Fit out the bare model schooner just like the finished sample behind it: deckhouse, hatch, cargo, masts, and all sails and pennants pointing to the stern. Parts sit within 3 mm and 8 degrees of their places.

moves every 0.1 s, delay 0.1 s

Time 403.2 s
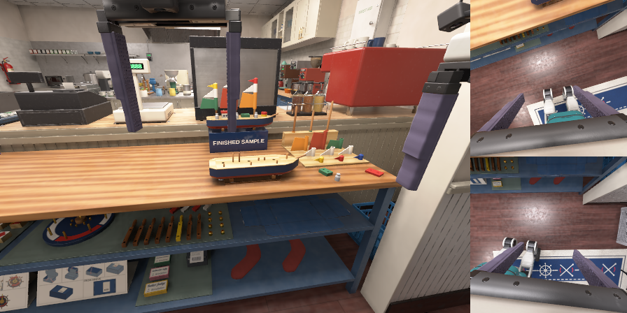C523 R574535302500600500600500499128e611492241 L481519315500600500600500499128e438479259 E501523

hold
L496500500
L491500500
L480500500e479503502
L467500501e467506504
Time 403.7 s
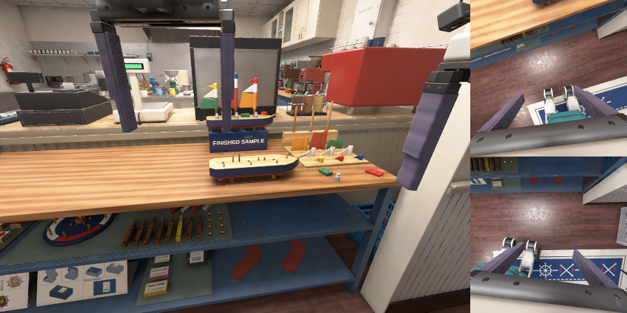C523 R574535302500600500600500499128e611492241 L478519315500600500600500499128e437479259 E501523

L456500501e459510505
L450500500e458511501
L447500501e462509495
L446500500e466507492
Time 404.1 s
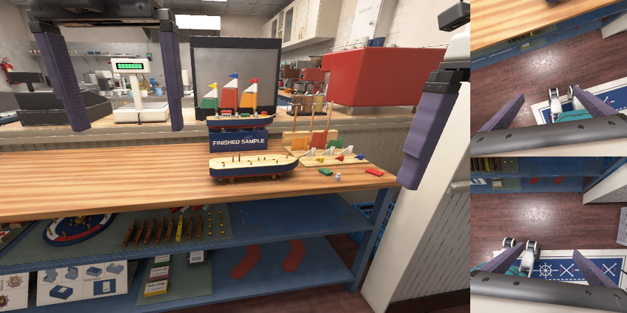C523 R574535302500600500600500499128e611492241 L456519315501600500600499499128e416484260 E501523

L450500500e471507491
L455500500e477507493
L466500501e484505494
L477500501e491502496
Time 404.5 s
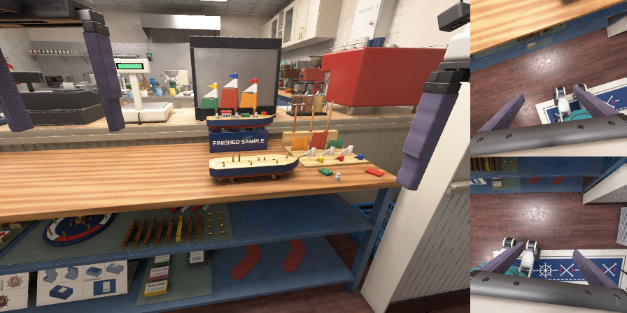C523 R574535302500600500600500499128e611492241 L438519315501600500600499499128e407486257 E501523

L489499500
L496499500
hold
hold
hold
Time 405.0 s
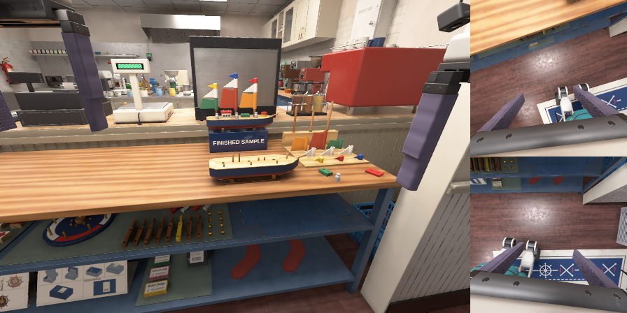C523 R574535302500600500600500499128e611492241 L433519315500600500600500499128e404487256 E501523

R500496500e500497500 L500497500e500497500
R500491500e500491500 L500491500e500491500
R500485500e500484500 L500485500e500484500
R500480500e500480500 L500480500e500480500
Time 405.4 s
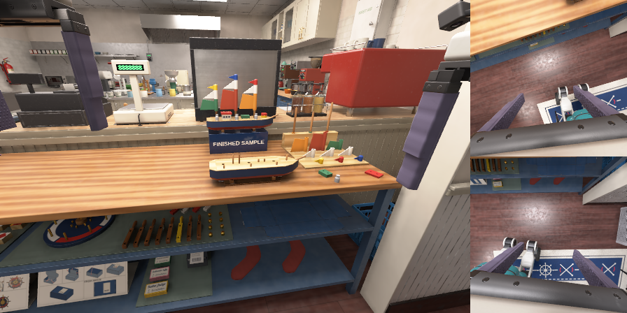C523 R574535302500600500600500499128e611492241 L433519315500600500600500499128e404487256 E501523

R500475500e499478500 L500475500e502478501
R500474500e498478501 L500474500e503478501
R500477500e499479500 L500477500e502479500
R500480500e500480500 L500480500e500480500
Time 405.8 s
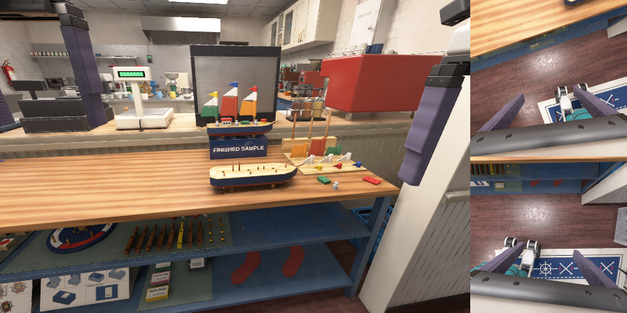C523 R574533302500600500600500499128e610492241 L433518315500600500600500499128e405486256 E501523

R500480500e500480500 L500480500e500480500
R500481500e500480500 L500481500e499480500
R500480500e500480500 L500481500e499480500
R500480500e500480500 L500480500e499480500
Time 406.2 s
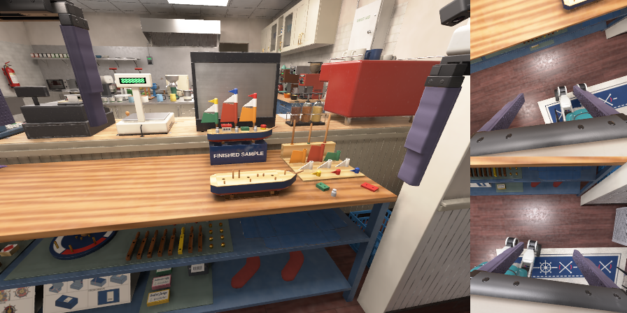C523 R574533302500600500600500499128e610492241 L433518315500600500600500499128e405487256 E501523

R500480500e500479500 L500479500e500479500
R500479500e500479500 L500479500e500479500
R500480500e500479500 L500480500e499479500
R500479500e500479500 L500480500e499479500
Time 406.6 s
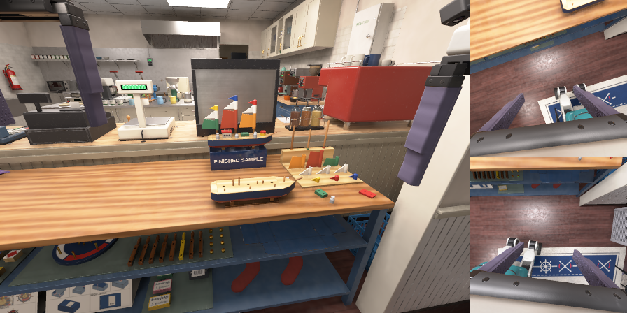C523 R574533302500600500600500499128e610493241 L433518315500600500600500499128e405488256 E501523

R500479500e500479500 L500479500e500479500
R500479500e500479500 L500479500e500479500
R500483500e501480500 L500483500e498480499
R500489500e502484500 L500489500e496484498
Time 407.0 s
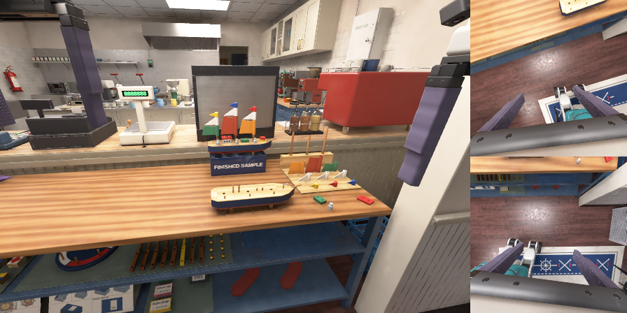C523 R574534302500600500600500499128e610492241 L433518315500600500600500499128e405487256 E501523

R500495500 L500494500e497492499
L500498500e500498500
hold
hold
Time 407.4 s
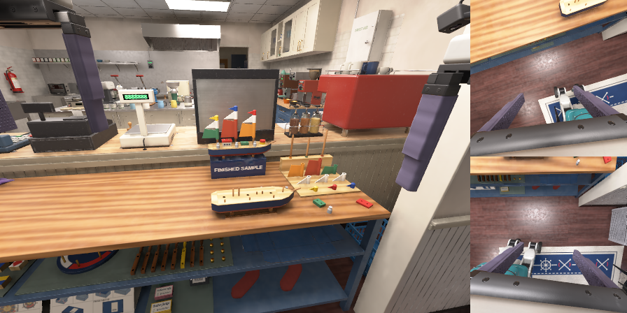C523 R574535302500600500600500499128e611492241 L433520315500600500600500499128e404487256 E501523

hold
hold
B503500501
B510500502
B520500504
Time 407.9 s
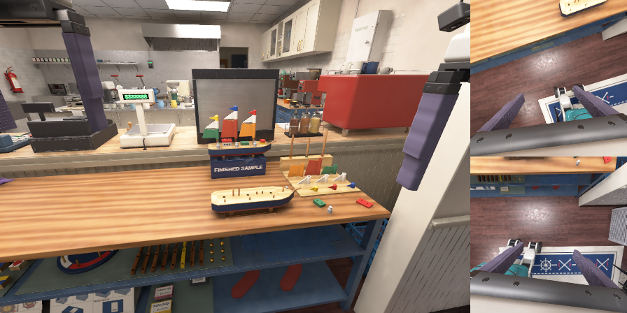C523 R574535302500600500600500499128e611492242 L433519315500600500600500499128e404487257 E501523

B529500505
B536500507
B543500509
B550501510
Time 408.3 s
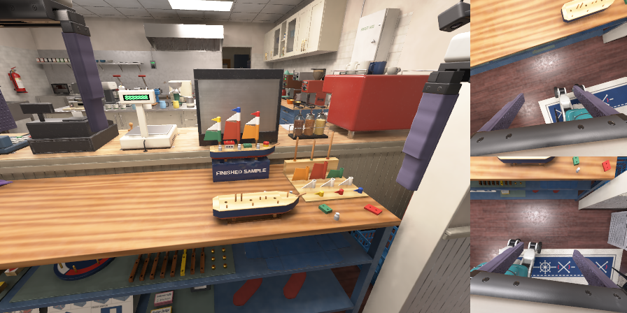C523 R574535302500600500600500499128e611492241 L433519315500600500600500499128e404487256 E501523

B556501511
B560501512
B564501513
B567501514
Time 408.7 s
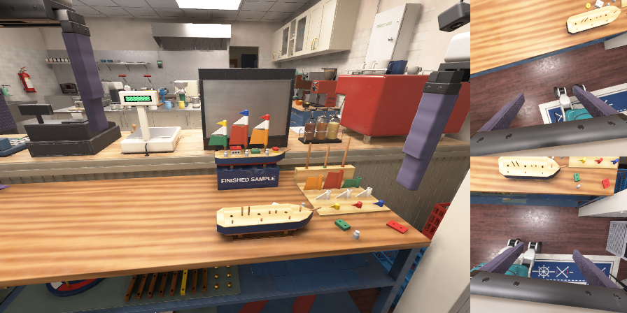C523 R574535302500600500600500499128e611492241 L433519315500600500600500499128e404487256 E501523

B569501514
B570501514
B569501514
B567500514
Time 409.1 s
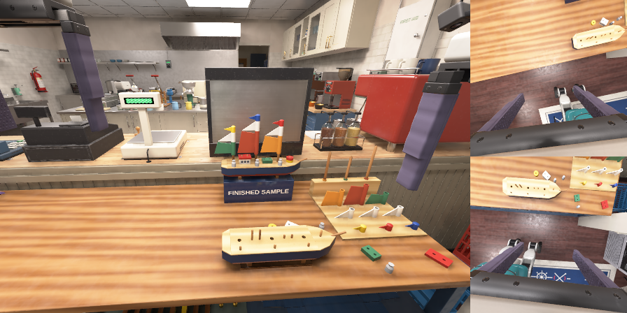C523 R574535302500600500600500499128e611492245 L433519315500600500600500499128e404487259 E501523

B565500513
B561501512
B556501511
B550501510
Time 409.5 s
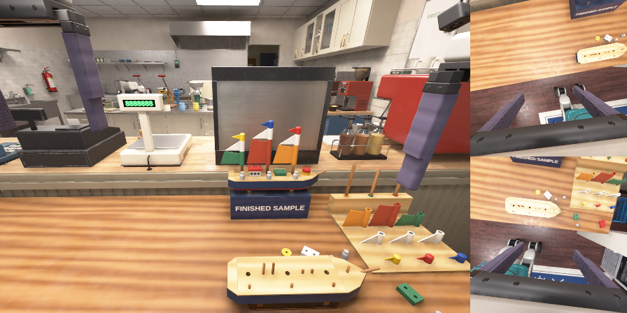C523 R574535302500600500600500499128e611492244 L433519315500600500600500499128e404487258 E501523

B544500509
B537500508
B529500506
B521500504
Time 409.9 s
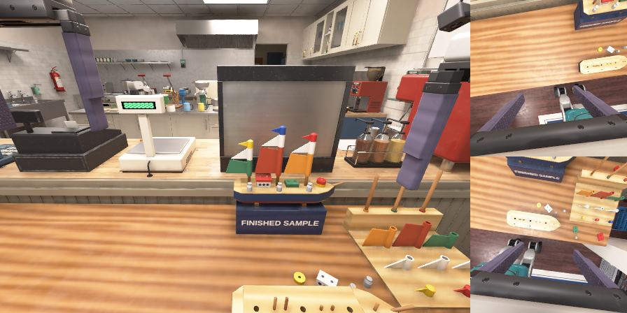C523 R574535302500600500600500499128e611492242 L433519315500600500600500499128e404487256 E501523

B512500502
hold
hold
hold
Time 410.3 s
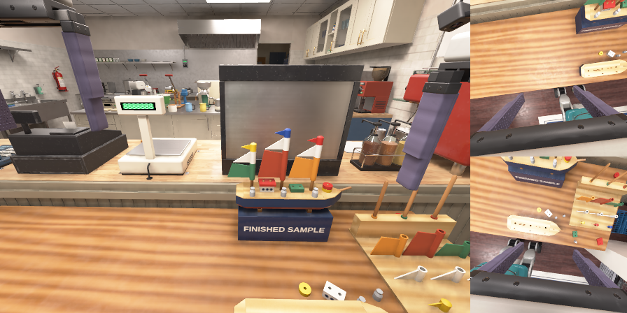C523 R574535302500600500600500499128e611492241 L433519315500600500600500499128e404487255 E501523

hold
hold
E496503
E476515
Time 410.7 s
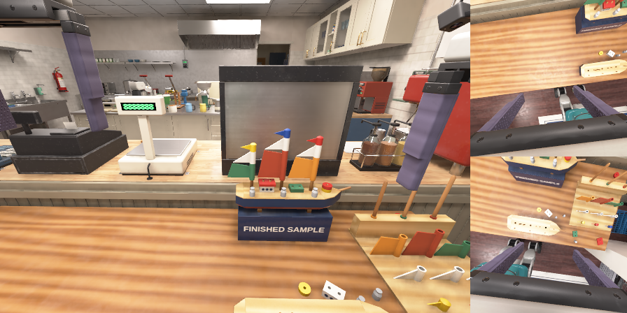C523 R574535302500600500600500499128e611492241 L433519315500600500600500499128e404487255 E501523

E445535
E414555
E397566
E400564
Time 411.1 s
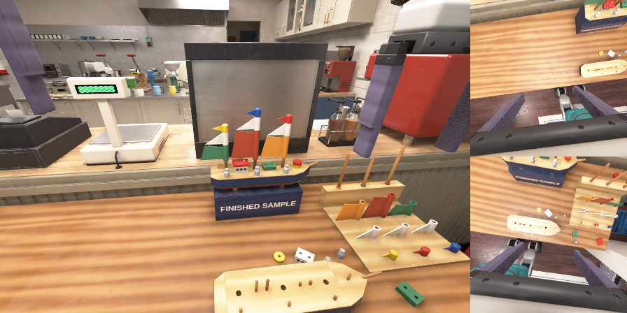C532 R553531319500600500597500523128e603488268 L413515297500600500597500523128e399483232 E487532

E423548
hold
hold
hold
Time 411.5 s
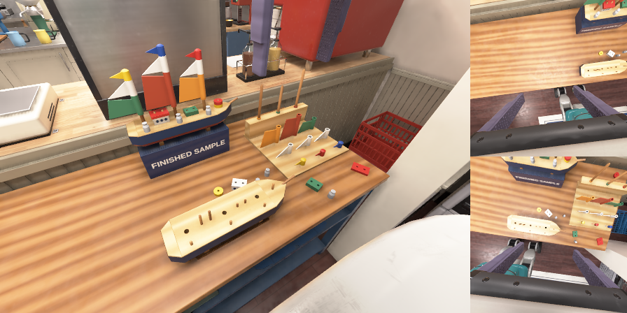C543 R521526332500600500585500552128e584483300 L395510268500600500585500553128e402478202 E468544

hold
hold
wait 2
R499506501500501500460
R497513503500502500460e501507508
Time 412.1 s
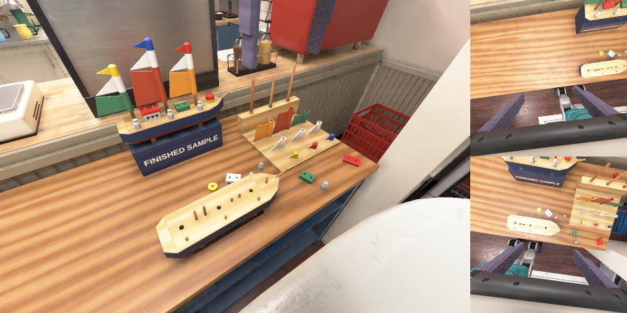C544 R520526333500600500585500553128e584483302 L394510267500600500584500554128e402478201 E468544

R494524507500505500460e501515516
R491535511500507500500e500520520
R489544513500508500460
R488549514500509501471
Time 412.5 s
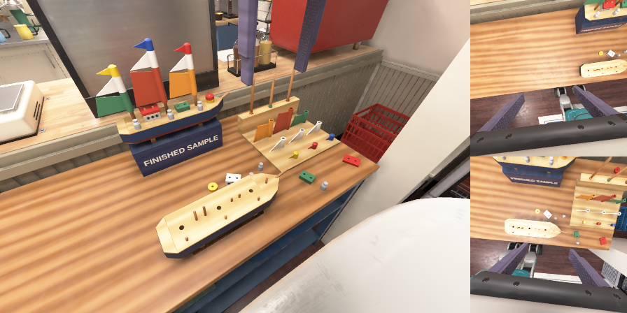C544 R516539336500600500589500546085e583490309 L394510267500600500584500554128e402478201 E468544

R487550514500509501500e496520517
R487550514500510500500e493520517
R487551515500510500500e492521517
R488551515500509501500e491522517
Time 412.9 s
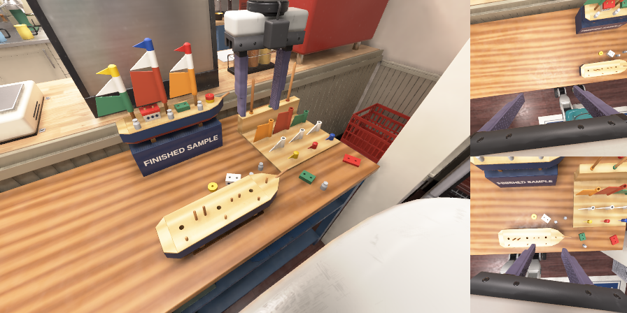C544 R511561342501600500595499532067e580499317 L394510267500600500584500554128e402478201 E468544

R488550514500509501500e490520515
R488550515501510500500
R487550515501510500500e486523515
R487550514501509501500
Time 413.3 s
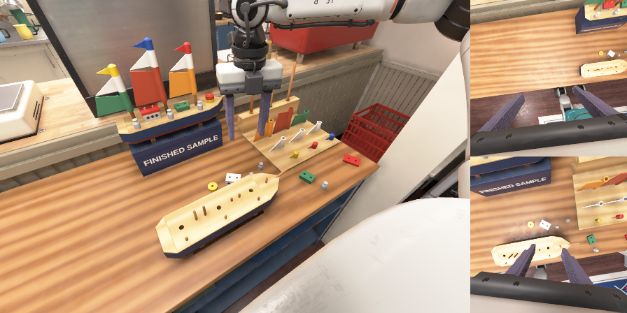C544 R506583349501600500598499518067e574508323 L394510267500600500584500554128e402478201 E468544

R488551515501509501500
R488551514501510501500
R489551512500510501500
R491551511500510500500e483529510
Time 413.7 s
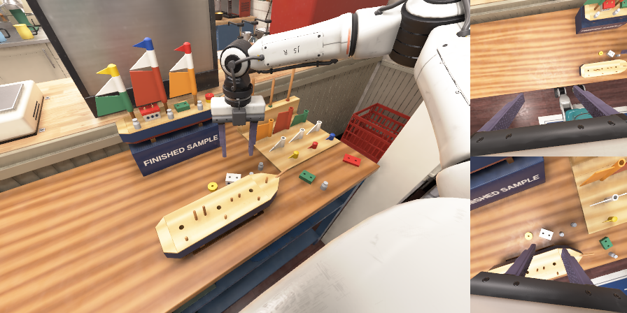C544 R501603354500600500600500506067e568515327 L394510267500600500584500554128e402478201 E468544

R494547508501509500500
R496541505501507501500
R498529502501505501500
R500518501
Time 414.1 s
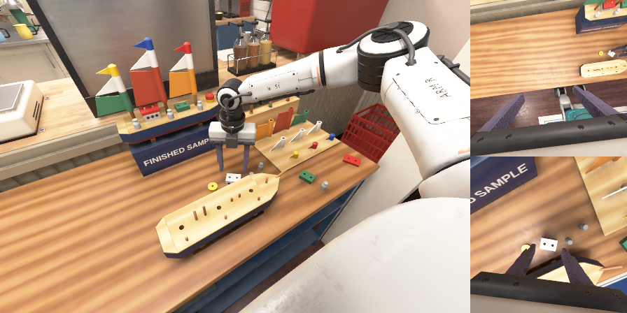C544 R498623357500600499600500493067e561526331 L394510267500600500584500554128e402478201 E468544

R500508501501501500500
R500502500500501500500
hold
hold
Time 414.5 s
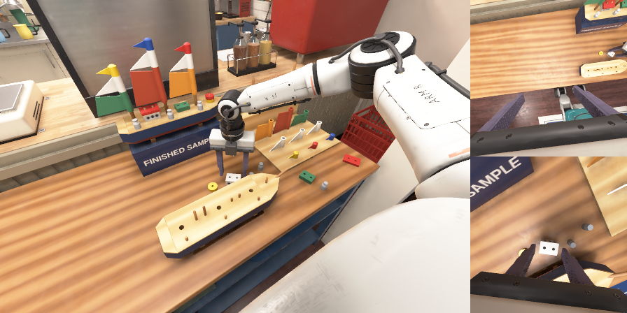C544 R498628358500600500599500490067e560529331 L394510267500600500584500554128e402478201 E468544

R500504501
R501508500
R501514500
R500518500
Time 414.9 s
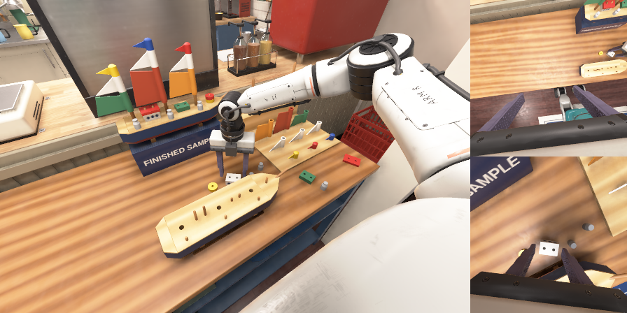C544 R498631358500600500599500490067e560531331 L394510267500600500584500554128e402478201 E468544

R500517500
R500512499
R500505500
hold
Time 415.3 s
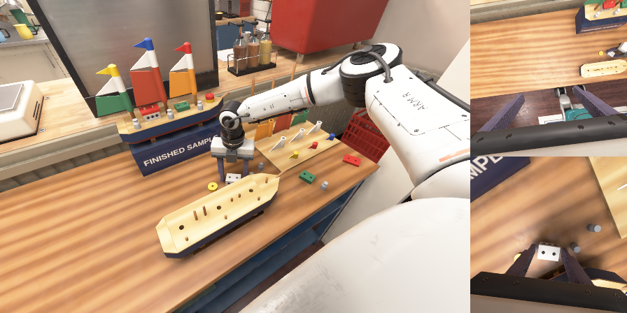C544 R498637357500600499599500490067e558533332 L394510267500600500584500554128e402478201 E468544

R500500500
R500500500501500500460
R500500500501500500460
R500500500500500500460
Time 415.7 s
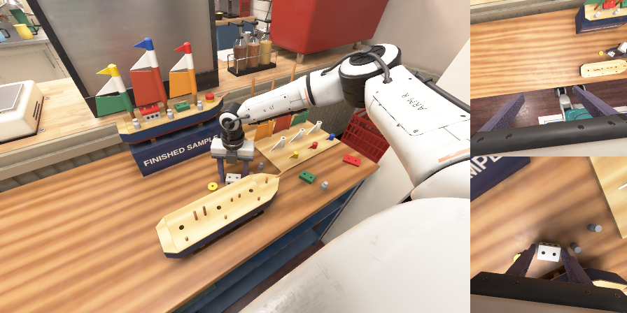C544 R498637358500600500599500490067e558533332 L394510267500600500584500554128e402478201 E468544

hold
hold
R500500500500500500460
R500499500500500500490
R500495500500500500490
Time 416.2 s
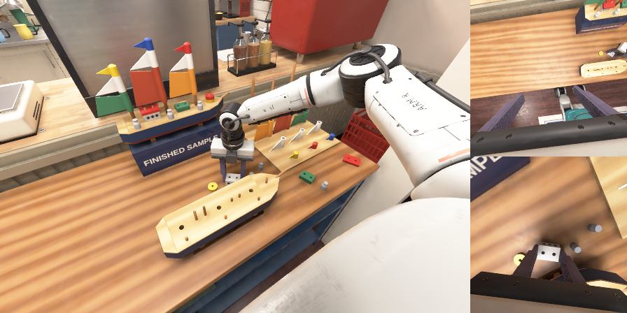C544 R498637358500600500599500490051e558533332 L394510267500600500584500554128e402478201 E468544

R499489499500499500490
R492482496500497500500
R483476492500495500500
R473473487500491500500e485484499
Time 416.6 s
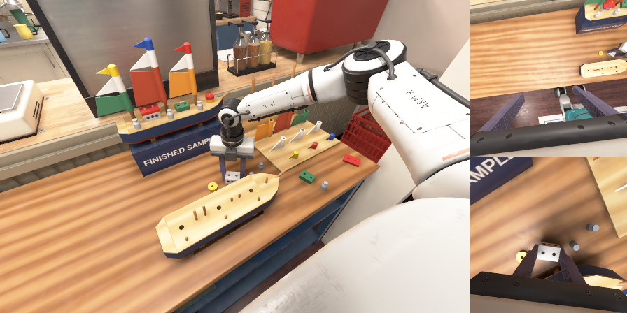C544 R497633357500600500600500492051e559531331 L394510267500600500584500554128e402478201 E468544

R466473483500487500500
R463474479500486500500
R463475476499488500500
R469474471499488500500
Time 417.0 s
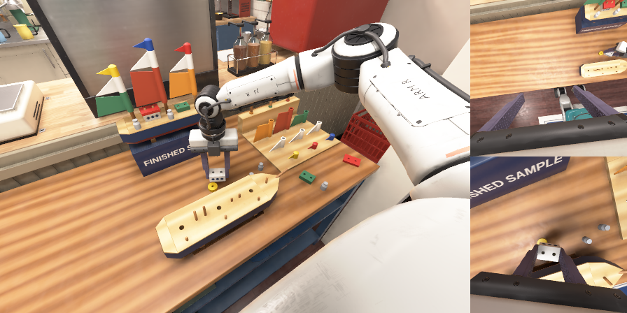C544 R483621350500600501600500509051e550525331 L394510267500600500584500554128e402478201 E468544

R477473466500487500500
R488473461500487500500
R496474458499487500500e501480495
R504476457499487500500
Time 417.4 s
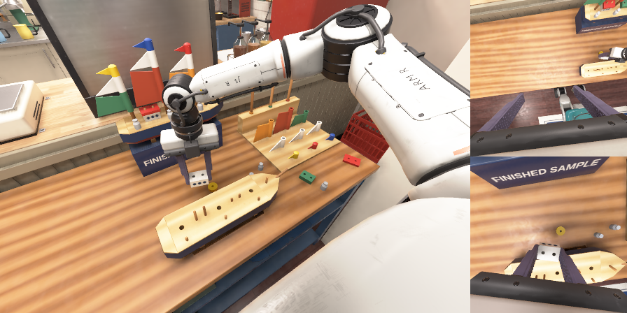C544 R473610335500600501596500527051e544519329 L394510267500600500584500554128e402478201 E468544

R509480457499487500500
R509490462499488500500
R507500470499489500500
R504507482499492500500
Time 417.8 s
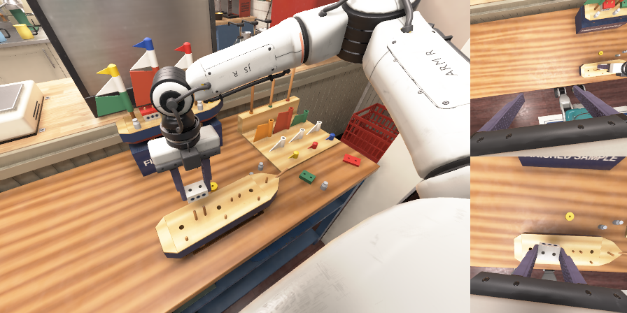C544 R476601316500600500588500547051e547512328 L394510267500600500584500554128e402478201 E468544

R502510492500496500500
R501507497500498500500
hold
R500500500
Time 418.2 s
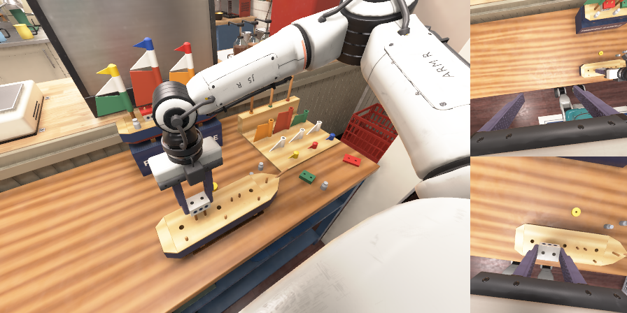C544 R477604312500600500585500553051e547513328 L394510267500600500584500554128e402478201 E468544

hold
R500501501
R500504501499500499500
R500507501
R500509500
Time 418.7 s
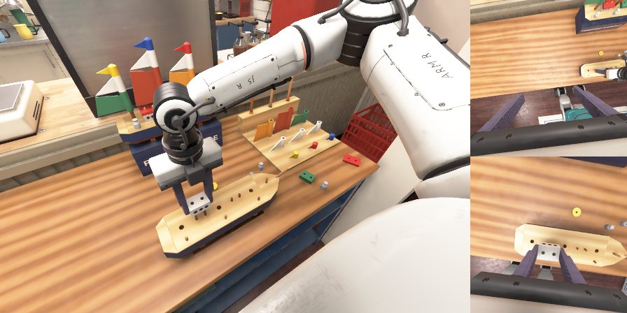C544 R477605312500600499585500553051e546514328 L394510267500600500584500554128e402478201 E468544

R500510500e496501500
R500512500
R499515501500501500500
R500518500
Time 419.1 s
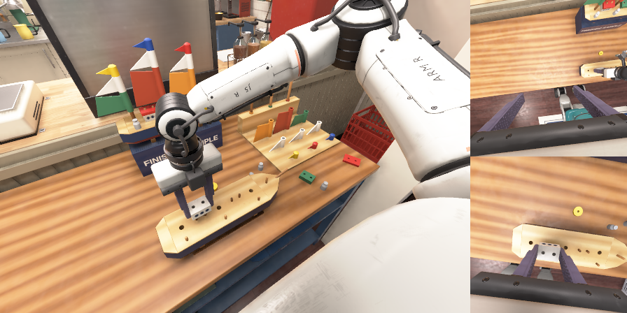C544 R477611312500600499585500553051e544517329 L394510267500600500584500554128e402478201 E468544

R500518500
R500514500
R500509500
hold
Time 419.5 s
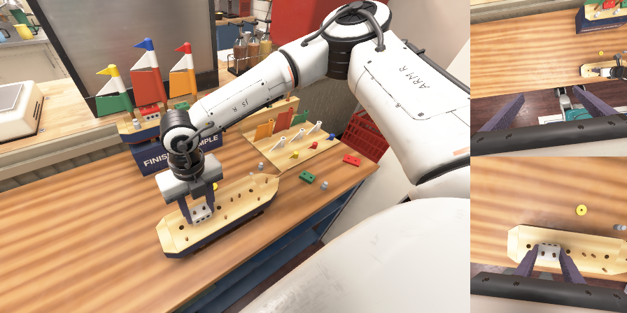C544 R477617312501600499585500552051e543520329 L394510267500600500584500554128e402478201 E468544

R500501500
hold
hold
R500501500500500500513
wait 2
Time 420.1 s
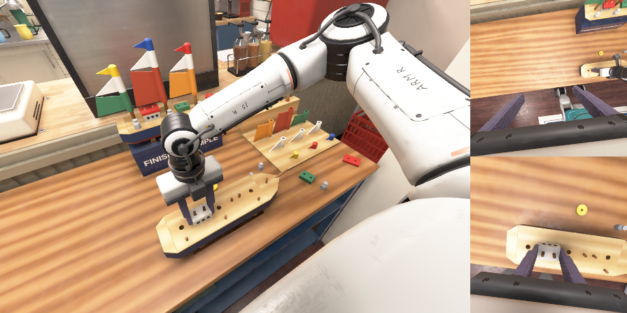C544 R477618312501600500585500552054e543520329 L394510267500600500584500554128e402478201 E468544

hold
hold
hold
R500497500
R500491500
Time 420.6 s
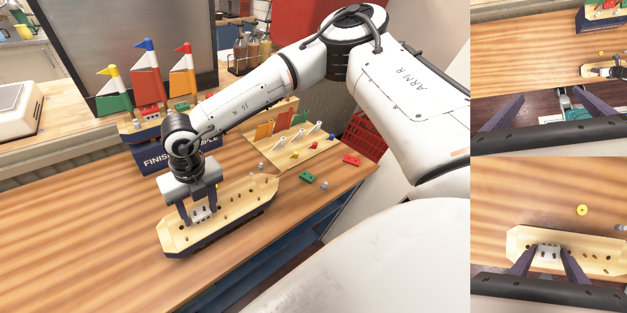C544 R477618312501600499585500552064e543520329 L394510267500600500584500554128e402478201 E468544

R500481500500500500511
R500469500
R502459502500502500500
R506453505500507500500e516477494
